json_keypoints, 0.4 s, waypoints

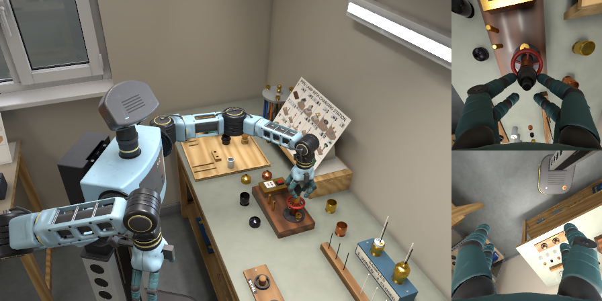R 271 -390 424, 0 0 -100, 0 100 0, 112, tips 19 -66 131, 19 66 131, -19 66 131, -19 -66 131. L 596 243 180, 0 0 -100, 93 36 0, 30, tips 18 23 131, 19 -23 131, -19 -20 130, -19 20 130. Base. Camera 531 -869 1175, -16 79 -59, 98 20 0
{"right": {"points": [271.3, -390.1, 544.4, 271.1, -455.8, 424.3, 271.0, -324.1, 424.5], "thumb": [18.6, -65.9, 131.2], "index": [18.6, 65.7, 131.2], "middle": [-18.6, 65.7, 131.2], "ring": [-18.6, -65.7, 131.2]}, "left": {"points": [596.3, 243.7, 300.4, 619.6, 252.1, 180.3, 572.5, 234.1, 180.5], "thumb": [18.0, 23.2, 131.0], "index": [18.6, -23.4, 130.7], "middle": [-18.6, -20.3, 130.1], "ring": [-18.6, 19.7, 129.8]}, "base": [0.0, 0.0, 0.000]}

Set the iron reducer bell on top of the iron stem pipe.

{"right": {"points": [271.2, -390.4, 544.3, 271.1, -456.1, 424.2, 271.0, -324.4, 424.4]}, "left": {"points": [608.0, 258.7, 301.0, 611.7, 283.0, 180.9, 604.2, 233.5, 181.1], "thumb": [18.1, 22.9, 131.0], "index": [18.6, -22.9, 130.6], "middle": [-18.6, -21.8, 130.6], "ring": [-18.6, 21.5, 130.4]}, "base": [0.1, 0.1, 0.000]}
